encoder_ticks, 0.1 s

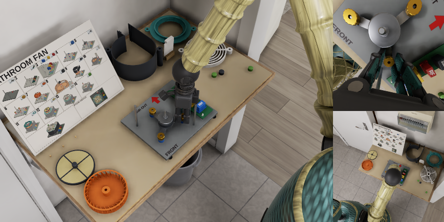R joints 145 18 1 127 -43 -23 9, 579 -299 916, 0 0 -100, 36 -93 0, 27. Torso joints 648. Base. Camera 242 423 2008, 29 -52 -80, -87 -49 0
3698,2258,2056,3487,1559,1790,2153,27,648,0,0,2048

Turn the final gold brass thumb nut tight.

3697,2297,2081,3489,1469,1758,2005,0,647,0,0,2048
